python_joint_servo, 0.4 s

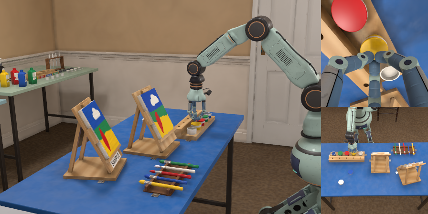R joints 20 26 93 4 51 -127, 477 -180 80, 0 -1 -100, -26 97 -1, 3, tips 0 -10 146, 8 5 146, -9 5 146. Torso joints 177. Base. Camera 427 1634 608, 12 -96 -25, -99 -12 -1
arm.servo_j([0.349, 0.460, 1.616, 0.071, 0.889, -2.223])
arm.gripper.move(0.003)
arm.move_thumb(0.000, -0.010, 0.146)
arm.move_index(0.008, 0.005, 0.146)
arm.move_middle(-0.009, 0.005, 0.146)
torso.move(0.177)
base.move(0.000, 0.000, 0.000)

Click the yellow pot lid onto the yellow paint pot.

arm.servo_j([0.349, 0.463, 1.618, 0.071, 0.884, -2.223])
arm.gripper.move(0.005)
arm.move_thumb(0.000, -0.011, 0.146)
arm.move_index(0.009, 0.006, 0.147)
